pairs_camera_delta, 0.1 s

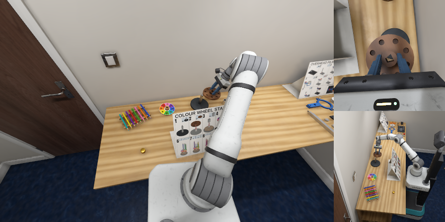R 336 -146 901, -42 61 67, -15 -77 62, 37. Base. Camera 784, 0 -62 -78

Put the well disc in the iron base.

position x=-37 y=-5 z=+5 rotation rx=-0.2 ry=+1.0 rz=+2.1 grip=-9 | base forward=+0 left=+0 turn_left=+0.0
